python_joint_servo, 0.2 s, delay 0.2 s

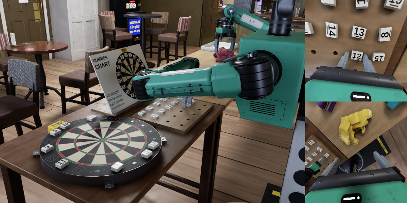R joints 104 91 -77 121 -76 112 -118, 393 -480 256, -1 0 -100, -48 -88 0, 110. L joints 75 0 -88 96 75 -93 89, 455 -143 18, 0 0 -100, -10 -99 0, 46. Torso joints 574. Base. Camera -64 1085 545, 47 -80 -37, -86 -52 2
right.servo_j([1.811, 1.582, -1.352, 2.119, -1.325, 1.954, -2.057])
right.gripper.move(0.110)
left.servo_j([1.314, -0.001, -1.541, 1.676, 1.300, -1.624, 1.561])
left.gripper.move(0.046)
torso.move(0.574)
base.move(0.000, 0.000, 0.000)

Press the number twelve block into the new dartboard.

left.servo_j([1.313, -0.001, -1.541, 1.675, 1.302, -1.625, 1.560])
left.gripper.move(0.024)
